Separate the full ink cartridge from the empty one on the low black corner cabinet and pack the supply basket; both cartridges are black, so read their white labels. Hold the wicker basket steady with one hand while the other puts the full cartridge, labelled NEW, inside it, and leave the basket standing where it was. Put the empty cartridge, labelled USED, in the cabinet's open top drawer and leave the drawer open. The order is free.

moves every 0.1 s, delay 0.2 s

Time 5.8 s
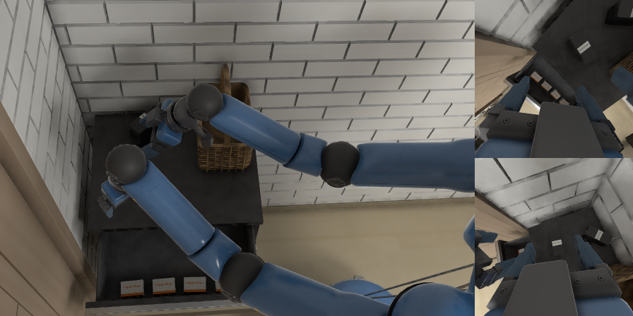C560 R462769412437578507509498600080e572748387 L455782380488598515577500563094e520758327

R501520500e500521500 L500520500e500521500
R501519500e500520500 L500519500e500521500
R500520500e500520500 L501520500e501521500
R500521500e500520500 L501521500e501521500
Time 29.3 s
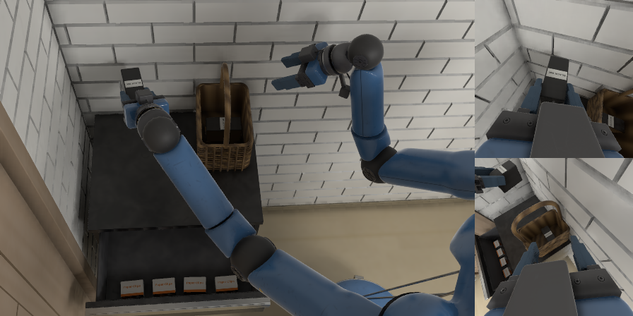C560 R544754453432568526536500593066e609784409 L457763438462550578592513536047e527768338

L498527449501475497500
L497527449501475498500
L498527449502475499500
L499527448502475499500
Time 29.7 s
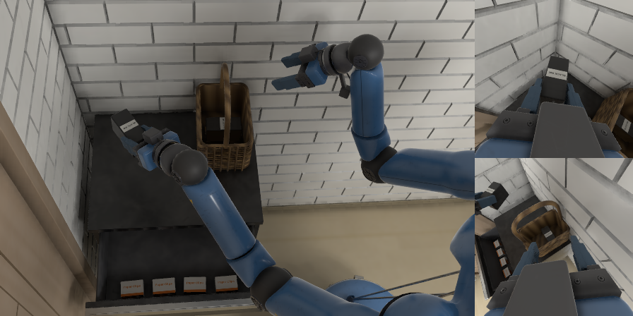C560 R544754453432568526536500593066e609784409 L457775416438551560573508568047e539784328

L499527448502475498500
L499528449502475498500
L500530449502475499500
L500532451502476500500
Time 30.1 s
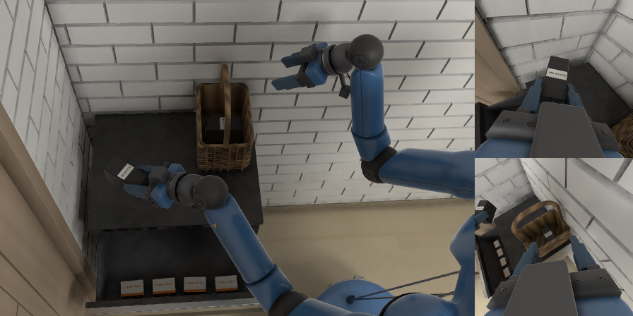C560 R544754453432568527536500593066e609784409 L457787393421551535543504590047e549794317

L500535455502478500500
L500542467501484500500
L501549479500490500500
L501552490500495500500
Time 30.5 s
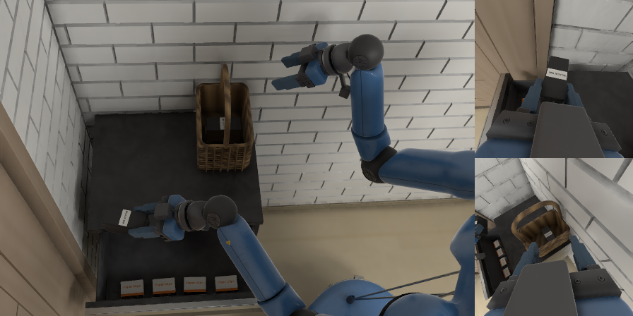C560 R544754453432568527536500593066e609784409 L458801371414550507508500600047e556799309

L501553497
L500551500
L500549500
L501545500
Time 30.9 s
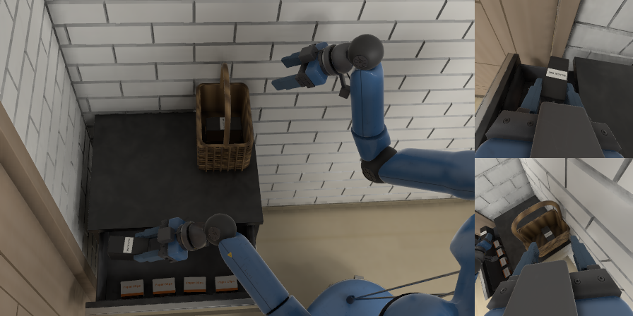C560 R544754453432568527536500593066e609784409 L459824366414550498498500600047e560801305

L501540500
L501533500
L501526500
L500519500
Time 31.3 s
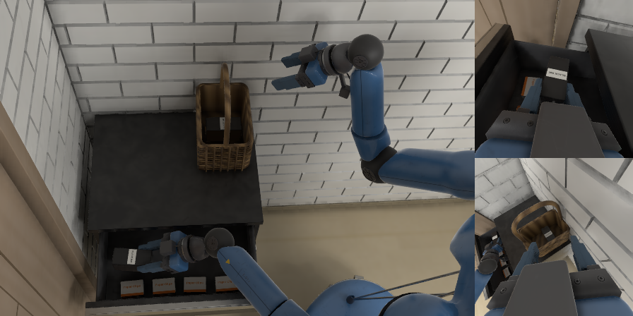C560 R544754453432568527536500593066e609784409 L459844366414550499498500600047e559801305

L500513500
L500506500
hold
L501501499
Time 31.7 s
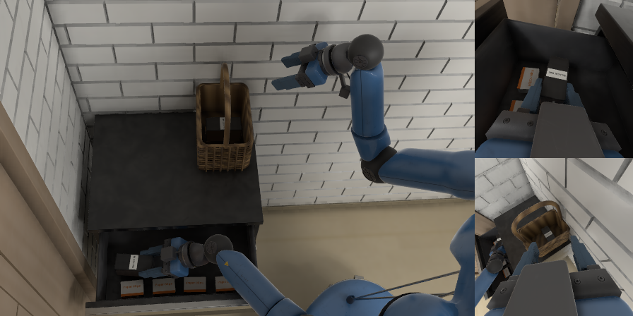C560 R544754453432568527536500593066e609784409 L459854366414550499499500600047e558800307

hold
L500500500
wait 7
L500500500500500500520
hold
hold
hold
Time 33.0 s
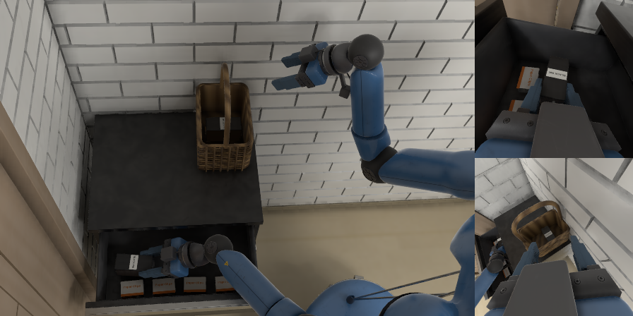C560 R544754453432568527536500593066e609784409 L459854366414550499499500600047e557800307

hold
hold
hold
L500492499
L501482499
